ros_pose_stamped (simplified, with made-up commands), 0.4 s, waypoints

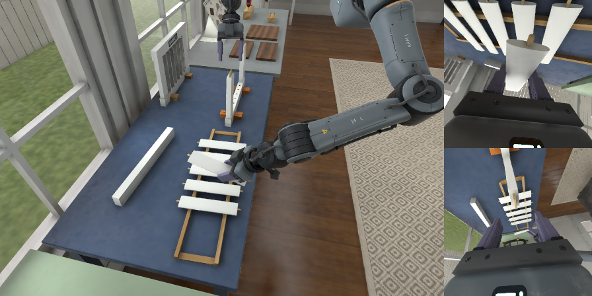R 449 127 320, -8 47 -88, -100 -4 7, 69. L 382 565 147, 64 -26 -72, 21 96 -16, 47. Base. Camera 286 1113 767, 14 -71 -68, -98 -20 0
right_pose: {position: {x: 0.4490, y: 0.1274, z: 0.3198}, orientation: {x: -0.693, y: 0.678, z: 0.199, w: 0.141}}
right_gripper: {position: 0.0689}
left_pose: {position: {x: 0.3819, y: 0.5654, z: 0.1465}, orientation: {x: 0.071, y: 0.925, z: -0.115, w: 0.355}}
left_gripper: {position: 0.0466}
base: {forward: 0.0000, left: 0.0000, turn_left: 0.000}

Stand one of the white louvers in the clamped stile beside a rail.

right_pose: {position: {x: 0.4547, y: 0.1197, z: 0.3562}, orientation: {x: -0.704, y: 0.611, z: 0.332, w: 0.148}}
right_gripper: {position: 0.0700}
left_pose: {position: {x: 0.3795, y: 0.4247, z: 0.2033}, orientation: {x: 0.168, y: 0.853, z: -0.248, w: 0.427}}
left_gripper: {position: 0.0366}
base: {forward: 0.0001, left: 0.0001, turn_left: 0.000}
